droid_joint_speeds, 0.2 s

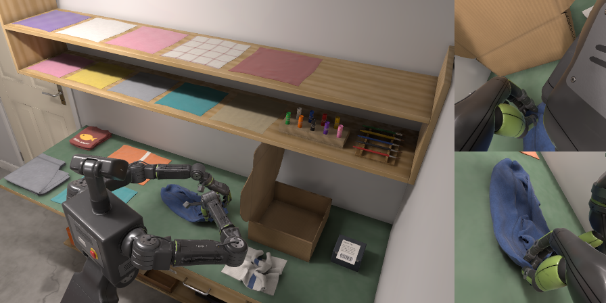R joints 74 38 -82 105 67 -59 15, 481 -62 60, -1 -7 -100, 61 79 -6, 2, tips 15 41 122, 21 58 125, 4 57 125, -13 52 121, -28 54 110. L joints 72 12 -75 67 69 -53 6, 598 -59 63, 0 -9 -100, -67 74 -6, 0, tips 16 -42 123, 21 -56 125, 4 -56 125, -13 -51 122, -28 -53 110. Torso joints 391. Base. Camera -423 -1023 1384, 60 55 -58, 68 -74 0

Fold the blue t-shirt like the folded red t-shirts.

[0.16, -0.11, 0.03, 0.04, 0.05, -0.25, 0.11, 1.00, 0.000, 0.000, 0.000, 0.000, 0.000, 0.000, 0.000, 0.000, 0.000, 0.000, 0.000, 0.000, 0.000, 0.000, 0.000, 0.04, 0.11, 0.11, 0.10, 0.11, -0.05, -0.04, 1.00, 0.000, 0.000, 0.000, 0.000, 0.000, 0.000, 0.000, 0.000, 0.000, 0.000, 0.000, 0.000, 0.000, 0.000, 0.000, 0.000, 0.000, 0.000, 0.00]
